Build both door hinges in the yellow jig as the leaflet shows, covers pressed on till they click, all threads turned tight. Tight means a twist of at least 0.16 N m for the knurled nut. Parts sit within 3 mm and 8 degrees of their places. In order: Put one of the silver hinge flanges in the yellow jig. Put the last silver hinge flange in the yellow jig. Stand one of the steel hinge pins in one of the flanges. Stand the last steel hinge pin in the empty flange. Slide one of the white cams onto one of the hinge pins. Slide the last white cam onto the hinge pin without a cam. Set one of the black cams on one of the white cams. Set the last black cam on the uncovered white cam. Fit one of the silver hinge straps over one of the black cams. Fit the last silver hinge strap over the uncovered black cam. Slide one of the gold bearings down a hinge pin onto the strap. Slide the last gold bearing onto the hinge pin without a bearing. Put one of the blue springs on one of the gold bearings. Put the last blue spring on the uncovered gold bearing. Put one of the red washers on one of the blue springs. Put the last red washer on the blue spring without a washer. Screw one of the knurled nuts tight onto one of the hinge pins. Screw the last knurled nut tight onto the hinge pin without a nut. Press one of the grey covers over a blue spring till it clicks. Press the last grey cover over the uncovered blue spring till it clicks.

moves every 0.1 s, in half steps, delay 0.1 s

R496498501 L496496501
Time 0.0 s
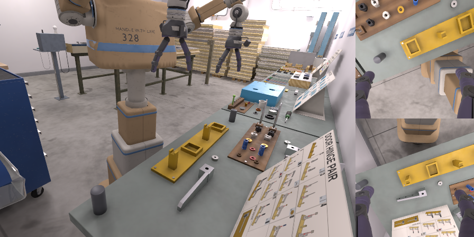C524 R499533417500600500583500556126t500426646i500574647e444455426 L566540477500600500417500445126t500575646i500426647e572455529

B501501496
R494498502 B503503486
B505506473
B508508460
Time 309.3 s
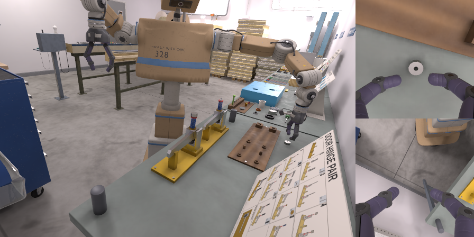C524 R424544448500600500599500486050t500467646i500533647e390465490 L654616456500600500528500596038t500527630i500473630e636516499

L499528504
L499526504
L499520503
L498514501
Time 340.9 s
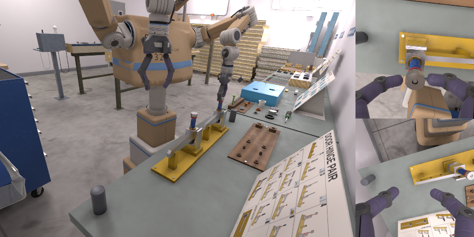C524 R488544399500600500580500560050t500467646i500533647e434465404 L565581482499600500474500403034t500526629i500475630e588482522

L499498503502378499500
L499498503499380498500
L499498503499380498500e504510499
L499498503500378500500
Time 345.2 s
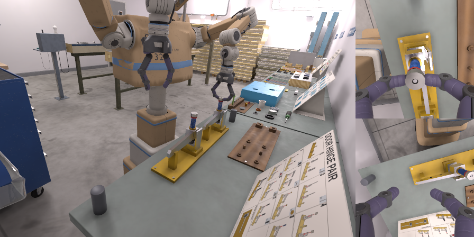C524 R488544399500600500580500561050t500467646i500533647e434465404 L565582482500600500566500425022t500520629i500482630e588482522

L499496504500620500500e491486499
L501496504501622502500
L499498503501620502500
L499498503500622500500e488486495
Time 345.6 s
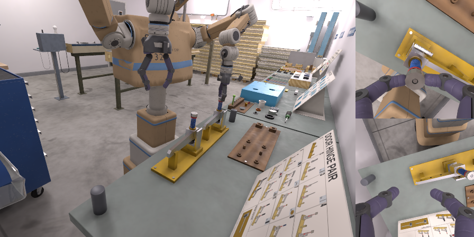C524 R488544398500600500580500560050t500467646i500533647e434465404 L565582483500600500485500401022t500520629i500482630e587480521

L501496504500620500500
L501496502500624500500t500488494
L501498502500620500500e502502499
L499498503500622500500
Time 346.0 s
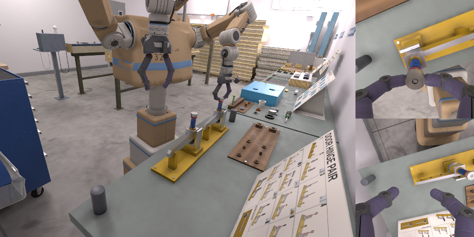C524 R488544398500600500580500560050t500467646i500533647e434465404 L565582482500600500415500448022t500520629i500482630e585477521

L499496503500622500500
L499496503500620500500
L499498503500602500500i500520489
L499496503500576500500
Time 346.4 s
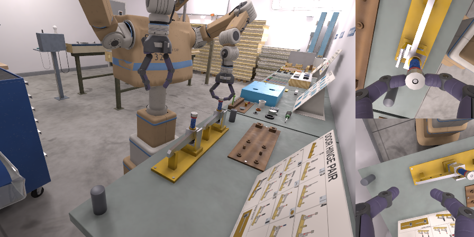C524 R488544398500600500580500560050t500467646i500533647e434465404 L565582482500600500409500541022t500520629i500482630e584476521

L499496503500542500500
hold
hold
hold
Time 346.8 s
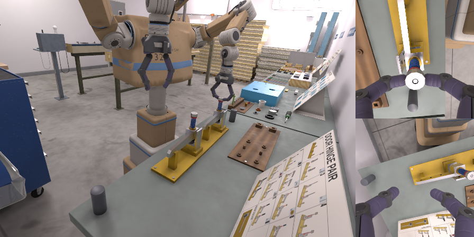C524 R488544398500600500580500560050t500467646i500533647e434465404 L565582482500600500423500564022t500520629i500482630e583475520

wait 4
Lt500494497i500511495
Lt500499500i500501500
Lt500502500i500498500
Lt500504500i500496500
Lt500506500i500494499
Li500494499
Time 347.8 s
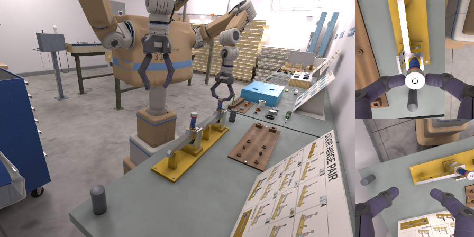C524 R488544399500600500580500560050t500467646i500533647e434465404 L565581482500600500423500563027t500522630i500479631e583475520

Lt500501500i500496499
Li500499500
L499496503500486500500
L499496503500462500500
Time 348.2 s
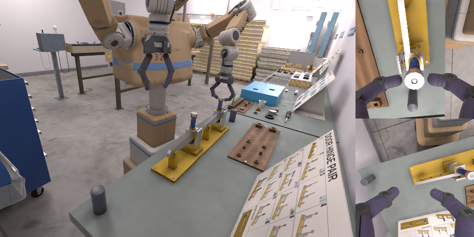C524 R488544398500600500580500560050t500467646i500533647e434465404 L565581482500600500423500563035t500526630i500474630e583475520

L501498502500432500500e504506501
L501498504500408500500
L499498504500392500500
L499498503500386500500
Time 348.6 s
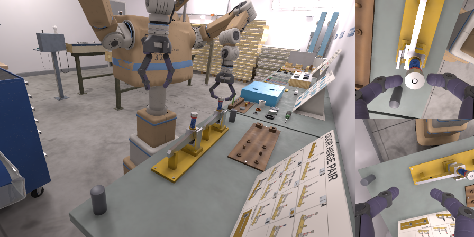C524 R488544398500600500580500560050t500467646i500533647e434465404 L565581482500600500401500514034t500525630i500475630e585477521

L499498503499384498500e508512499
L501496502499386498500
L499496503500384500500
L499498504500386500500
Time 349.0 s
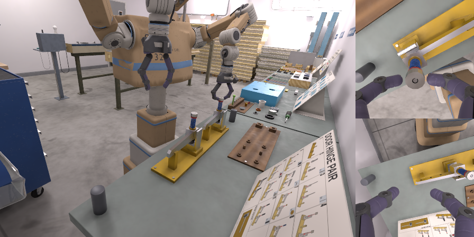C524 R488544399500600500580500560050t500467646i500533647e434465404 L565581482500600500417500445034t500525630i500475630e587479522

L499498503500386500500e506510500
L499498503500386500500
L499498503500386500500
L499498503502384499500
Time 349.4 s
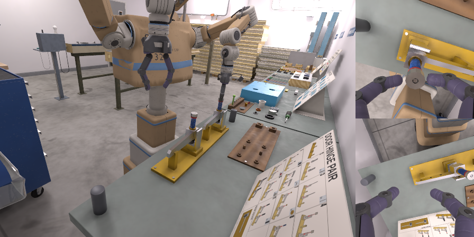C524 R488544399500600500580500560050t500467646i500533647e434465404 L565581482499600500484500401034t500525630i500475630e588481522

L499498503502384499500e503512497
L499498503499384498500
L499498503499386498500
L499498503500386500500
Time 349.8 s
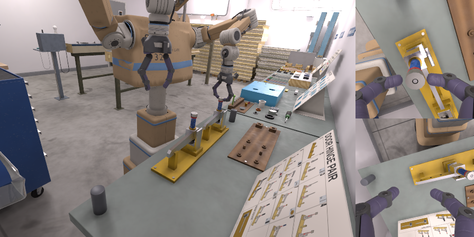C524 R488544398500600500580500560050t500467646i500533647e434465404 L565581482500600500563500422034t500525630i500475630e590484522

L499498503500384500500e503512497
L499498503500384500500
L499498503500398500500
L499498503500418500500
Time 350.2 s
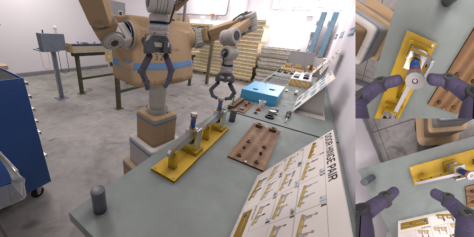C524 R488544399500600500580500560050t500467646i500533647e434465404 L565581482500600500600500494034t500525630i500475630e591487522

L499498503500446500500
L499498503500476500500
L499498503500494500500
hold
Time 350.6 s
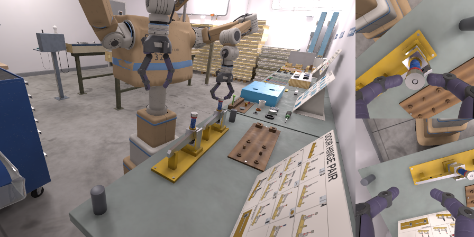C524 R488544399500600500580500560050t500467646i500533647e434465404 L565581482500600500594500535034t500525630i500475630e592489522

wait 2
L501496502
hold
L500498500
hold
L499498503
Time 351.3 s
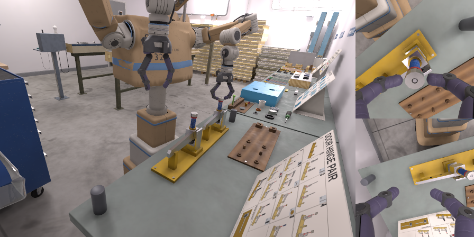C524 R488544399500600500580500560050t500467646i500533647e434465404 L565581482500600500594500535034t500525630i500475630e592489522

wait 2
Lt500494500i500506500
Lt500499500i500502500
Lt500495498i500509496
L499498503500504500500t500498500i500505500
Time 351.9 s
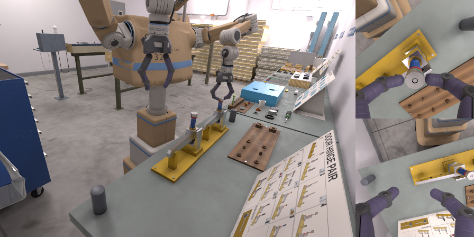C524 R488544399500600500580500560050t500467646i500533647e434465404 L565581482500600500594500535028t500522630i500478630e592489522

L499498504500526500500t500492501e498492501
L499498504500554500500t500499499i500504499
L499498504500586500500t500494496i500513493
L499500504500606500500t500490493i500521487
